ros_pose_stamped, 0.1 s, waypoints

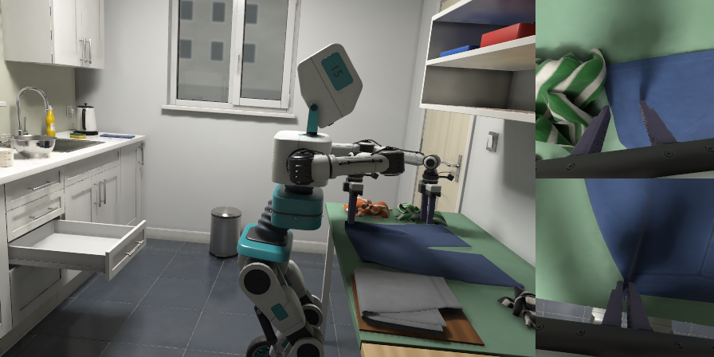R 265 116 843, 1 -5 -100, 11 -99 6, 8. L 611 264 837, 4 -1 -100, 15 -99 2, 56. Base. Camera 67 -1628 1353, -9 97 -20, 99 11 7
right_pose: {position: {x: 0.2649, y: 0.1163, z: 0.8425}, orientation: {x: 0.998, y: 0.054, z: 0.002, w: 0.028}}
right_gripper: {position: 0.0082}
left_pose: {position: {x: 0.6110, y: 0.2645, z: 0.8372}, orientation: {x: 0.997, y: 0.077, z: 0.022, w: 0.008}}
left_gripper: {position: 0.0558}
base: {forward: 0.0000, left: 0.0000, turn_left: 0.000}

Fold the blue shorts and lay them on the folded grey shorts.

right_pose: {position: {x: 0.2650, y: 0.1162, z: 0.8424}, orientation: {x: 0.998, y: 0.052, z: 0.003, w: 0.024}}
right_gripper: {position: 0.0043}
left_pose: {position: {x: 0.6126, y: 0.2639, z: 0.8343}, orientation: {x: 0.997, y: 0.077, z: 0.003, w: 0.000}}
left_gripper: {position: 0.0585}
